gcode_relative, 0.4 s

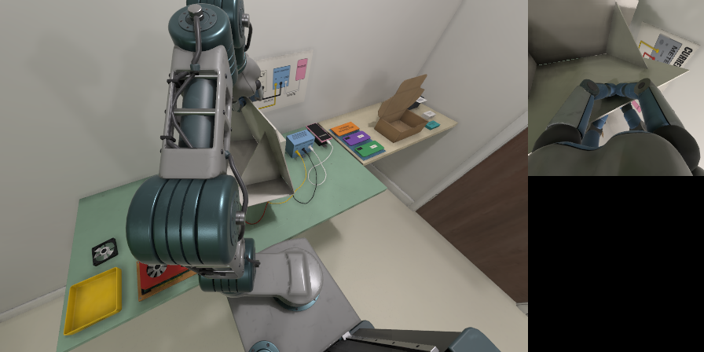R 488 -58 458, 52 -31 -80, 55 -59 59, 2, tips 0 -9 157, 10 0 156, 0 11 157, -12 0 157. Base. Head -28 51. Camera 7 128 736, 55 -29 -78, -46 -89 0

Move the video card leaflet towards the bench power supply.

G91 G1 X-22.2 Y-55.7 Z-0.7 A3.5 B-0.3 C-15.1 S0.0
M100 (ring) 0.0 0.0 -1.0
